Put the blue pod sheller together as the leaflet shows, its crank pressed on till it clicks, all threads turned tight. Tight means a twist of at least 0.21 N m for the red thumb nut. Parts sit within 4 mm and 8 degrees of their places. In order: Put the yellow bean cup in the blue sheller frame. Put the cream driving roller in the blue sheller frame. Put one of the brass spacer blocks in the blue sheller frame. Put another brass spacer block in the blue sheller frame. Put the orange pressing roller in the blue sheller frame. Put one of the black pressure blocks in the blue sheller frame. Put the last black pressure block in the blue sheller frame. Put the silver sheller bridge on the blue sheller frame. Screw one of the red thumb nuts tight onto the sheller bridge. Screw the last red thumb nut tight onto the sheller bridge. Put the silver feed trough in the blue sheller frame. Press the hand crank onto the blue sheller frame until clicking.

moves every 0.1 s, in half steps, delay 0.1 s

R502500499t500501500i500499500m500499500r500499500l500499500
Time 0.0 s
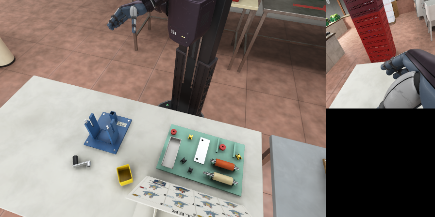C553 R466594412469553421407502537081t513490603i518589604m503590605r489590602l476588586e481534487

R502500499503502501500t500505501i500495501m500495500r500495500l500497502
R503500498507502500500t500504501i500493501
R503500498508502497500t500506501m500495500r500495500
Ri500499500m500499500r500496500l500497502
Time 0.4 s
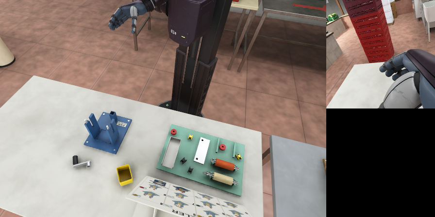C553 R466594412468555423408501538078t513494604i518583605m503585605r490585602l476585587e481534487

Rt500513502i500495501m500498500
Rt500501500i500499500m500499500
Rt500509501i500494501m500496500
Rt500496499i500502499m500499500
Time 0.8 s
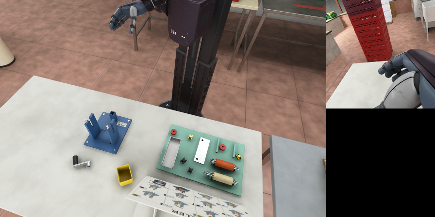C553 R466594412469556423408501539068t513501605i518580606m503583605r490582602l476583589e481534487

Rt500496499m500499500
R503498498
hold
hold
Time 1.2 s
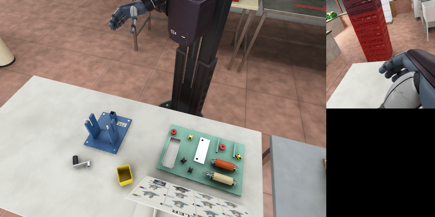C553 R466594412469556423408501539071t513498605i518581605m503582605r490582602l476583589e481534487

hold
B500501503
B501503510
R503500498501500502500 B502506520
B503510530
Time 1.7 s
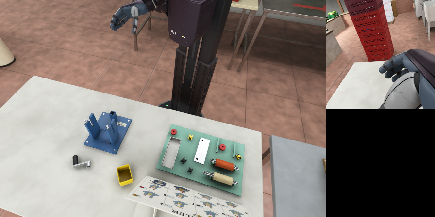C553 R468594410470556423407501537072t513497604i518581605m503582605r490582602l476583589e482534486

B504513539
B505515548
B505518556
B505520563
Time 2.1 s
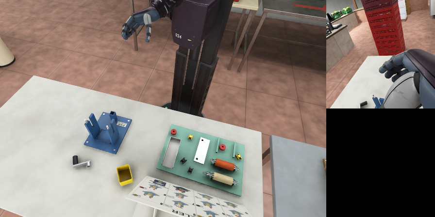C553 R483594396480556420403501525072t513497604i518581605m503582605r490582602l476583589e486534474

R502500499 B506522569
B506524574
B507525578
B507525579
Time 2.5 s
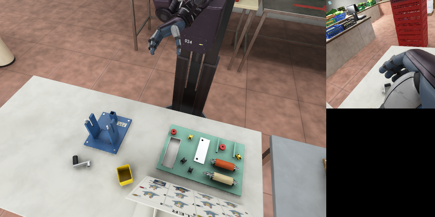C553 R509594377497556417400501504072t513497604i518581605m503582605r490582602l476583589e496534454

B507526581
B506527582
B506525578
B506524577
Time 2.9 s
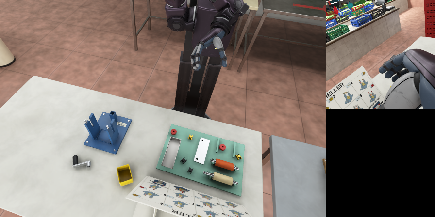C553 R544594362517556419402501480072t513497604i518581605m503582605r490582602l476583589e512534435

B506523573
B506522568
B506519560
B505517553
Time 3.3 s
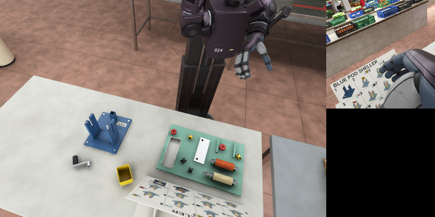C553 R578594357534556425409501460072t513497604i518581605m503582605r490582602l476583589e531534421

B504515546
B503512536
B503508528
B502505518
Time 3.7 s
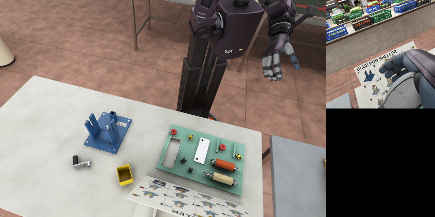C553 R598594358543556430415500448072t513497604i518581605m503582605r490582602l476583589e545534414

hold
hold
hold
hold
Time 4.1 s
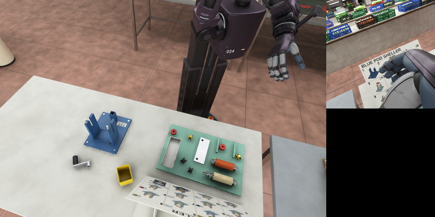C553 R601594358545556430416501446072t513497604i518581605m503582605r490582602l476583589e548534413

hold
hold
R472526475502502503500
R440552448507504507500
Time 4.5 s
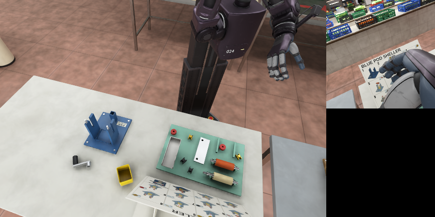C553 R600594357545556430416500446072t513497604i518581605m503582605r490582602l476583589e548534413

R423566433511504510500
R419570431512506511500e463530446
R420568435510506512500e466530451
R423566440511506514500e461538447
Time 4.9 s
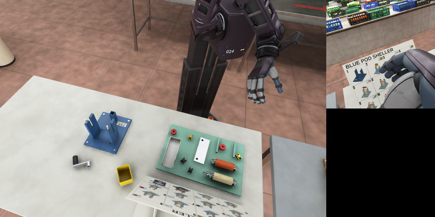C553 R583609343538565434414499449072t513497604i518581605m503582605r490582602l476583589e540540402

R423568443514508515500e440558434
R419570441515508516500e420578428
R414570441515510516500e417588437
R415568446515510516500e425586451
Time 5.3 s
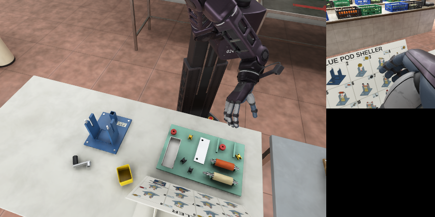C553 R566624331527575440412494453072t513497604i518581605m503582605r490582602l476583589e527551388

R418568451516508518500e436582463
R416568452518508517500e445576474
R414568455518510517500e453570483
R410570460518510517500e460566486
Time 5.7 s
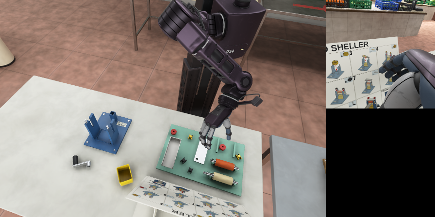C553 R547639320514585449410489458072t513497604i518581605m503582605r490582602l476583589e513569380

R410570463518510517500e466562488
R407570467518510517500e473556491
R407570474518508517500e477556494
R404570481518508517500e478554495
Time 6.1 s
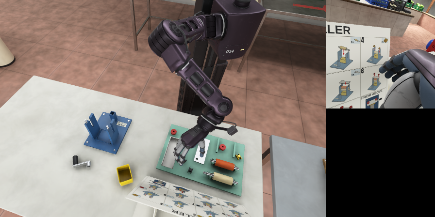C553 R526655312500592461409484462072t513497604i518581605m503582605r490582602l476583589e506582377

R403568489517508515500e479554497
R401568495516508514500e474554505
R401568502516508514500e467568512
R400566507514508515500e467576514
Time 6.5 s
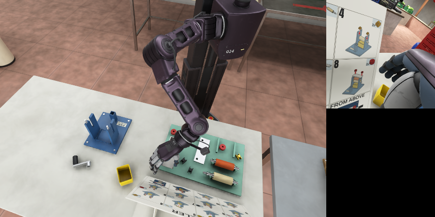C553 R504670311488596474409479465072t513497604i518581605m503582605r490582602l476583589e501594377

R397566510513508513500e472570516
R398566509512506511500
R407562508511504510500e492556510
R413558509510504508500e494560509
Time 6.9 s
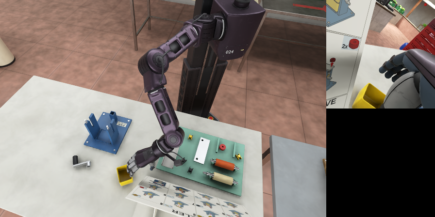C553 R482685312478596485409474467072t513497604i518581605m503582605r490582602l476583589e496608380

R426554507507504507500e503552505
R444546505503502505500
R473526503
R496508500500500500500
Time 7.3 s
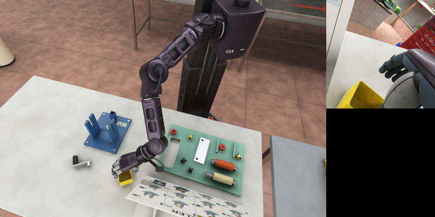C553 R467695314474596491410472468072t513497604i518581605m503582605r490582602l476583589e496618380

hold
hold
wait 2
R502496503
hold
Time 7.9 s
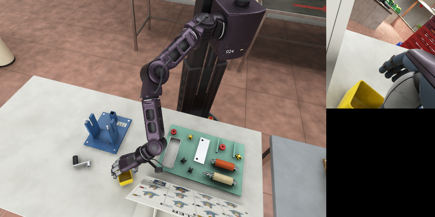C553 R467696314474596491409472468072t513497604i518581605m503582605r490582602l476583589e497619380

hold
R501498502
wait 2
R499510503t500504501i500497501m500499500r500498500l500498501
R496522505t500512501i500492501m500497500
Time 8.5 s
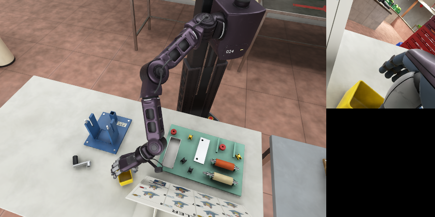C553 R467696314474596491409472468072t513497604i518581605m503582605r490582602l476583589e497619380

R498530504t500505501i500496501m500499500r500498500
R501534502t500513500i500493500m500496500
R501534502t500494499i500503499m500499500
R502530503t500494499
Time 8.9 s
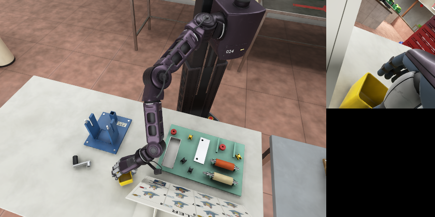C553 R466703314474596491409472468056t513508606i518574606m503579605r490580602l476581589e499623379

R502518503t500491499i500504500
hold
hold
hold
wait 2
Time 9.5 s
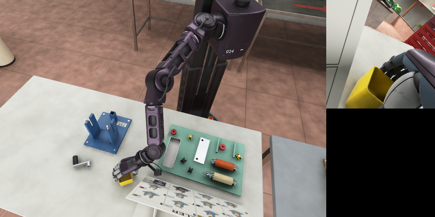C553 R466706314474596491409472468067t513499604i518579606m503579605r490580602l476581590e501627378

Rt500512500i500489500m500488500r500488500l501491502
R501500502l501489502
Rt500511500i500490500r500490500
R504498502t500503500i500502500m500501500r500501500l500497500
Rt500511500i500499500m500500499r500499500
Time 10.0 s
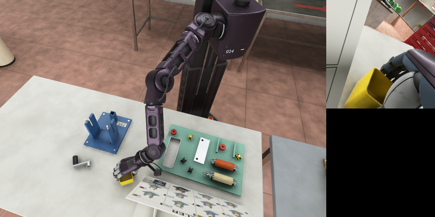C553 R466706314474596491409472468055t513504605i518571606m503571606r489571602l477570592e502627378

R501498502t500518499i500496500m500498499
Rt500519499i500492500m500495499r500498500
Rt500519498i500491499m500493499l500499500
Ri500490499l500498500
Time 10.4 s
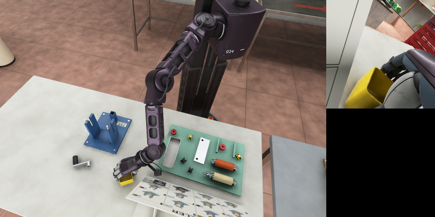C553 R466706314474596491409473468054t513506605i518573606m503573605r489573602l477570591e501627378

hold
R501492502i500491500
R501484502
R502470503
